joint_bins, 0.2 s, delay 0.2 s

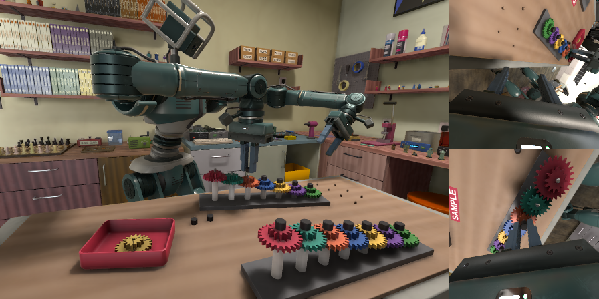R joints 90 40 -91 105 -90 89 -21, 446 -148 112, 0 1 -100, -100 8 0, 15. L joints 89 16 -104 18 141 -104 -25, 585 181 136, -33 -59 -74, -38 -64 67, 60. Torso joints 428. Base. Camera 697 -660 278, -53 82 -20, 84 55 2

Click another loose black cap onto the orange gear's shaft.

123 128 126 127 123 124 127 0 127 124 128 120 128 125 125 140 128 128 128 128
